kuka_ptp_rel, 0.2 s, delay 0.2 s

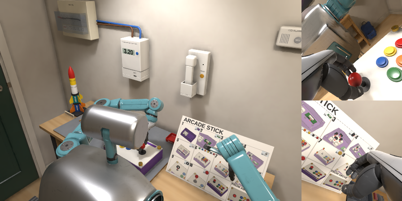R joints 152 80 -98 132 86 -97 64, 444 -344 203, 0 0 -100, 96 -26 0, 25, tips 15 27 124, 24 67 126, 6 67 125. L joints 116 25 -86 90 135 -110 -104, 437 118 125, 1 0 -100, 100 2 1, 38, tips 15 -20 125, 24 -74 125, 6 -72 125. Torso joints 152. Base. Camera -229 -458 842, 70 54 -46, 61 -79 -1

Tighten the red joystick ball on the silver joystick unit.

R: PTP_REL {A1 -0.16, A2 0.07, A3 -0.14, A4 0.02, A5 -0.17, A6 0.17, A7 -0.02}
R: GRIP(24.6)
L: PTP_REL {A1 1.53, A2 7.83, A3 -1.67, A4 7.21, A5 -1.27, A6 13.91, A7 17.37}
L: GRIP(37.5)
SET_torso({t1 0.8})
